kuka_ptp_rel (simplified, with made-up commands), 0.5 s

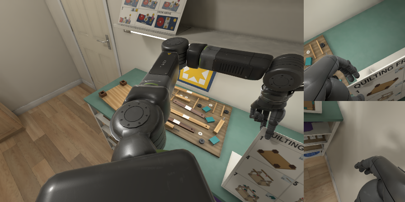R joints 119 101 -112 137 -105 83 -133, 278 -377 203, -25 5 -97, 95 -16 -26, 96, tips 15 -12 123, 21 106 124, 4 106 125, -13 107 122, -28 104 102. L joints 99 63 -90 115 85 -81 100, 434 229 253, -14 -50 -85, -71 -55 44, 34, tips 15 -22 124, 24 -71 125, 7 -71 125, -10 -41 63, -22 -40 57. Torso joints 365. Base. Head 79 44. Camera 8 80 621, 13 71 -69, 98 -19 0

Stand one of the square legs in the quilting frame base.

L: PTP_REL {A1 1.10, A2 2.25, A3 0.98, A4 0.01, A5 1.62, A6 -1.40, A7 -2.38}
L: GRIP(34.1)
L: SET_ring({ring_x 0.3, ring_y 0.5, ring_z 2.5})
L: SET_little({little_x -0.5, little_y -0.1, little_z 1.4})
